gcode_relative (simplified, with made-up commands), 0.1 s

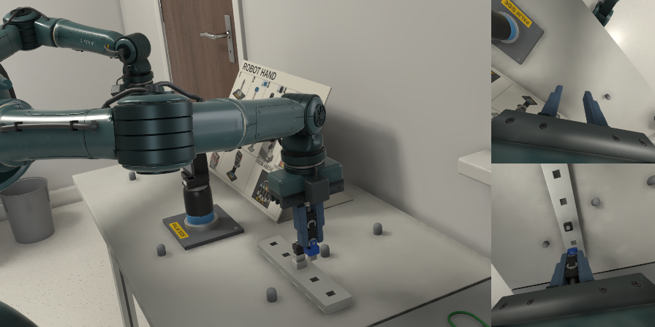R 478 -408 101, 1 -1 -100, 99 -17 1, 16. L 461 151 153, 0 0 -100, -35 94 0, 40. Base. Camera -57 -1090 567, 50 79 -36, 82 -56 -10

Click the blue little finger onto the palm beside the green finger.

T1 G91 G1 X0.0 Y0.0 Z0.0 A0.0 B0.0 C0.0 S8.6
